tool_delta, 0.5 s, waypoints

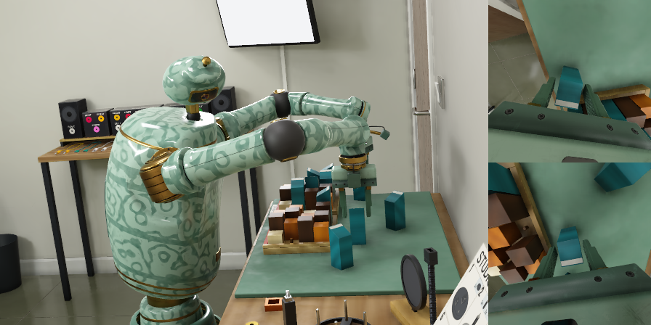R 237 543 1651, 0 100 0, 99 0 -16, 50. L 311 552 2028, 1 100 0, -57 0 -82, 54. Base. Camera 638, -2 23 97, 99 10 0

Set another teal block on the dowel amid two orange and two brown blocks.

R500500487500501501478 L499500499500500500499 B500500500
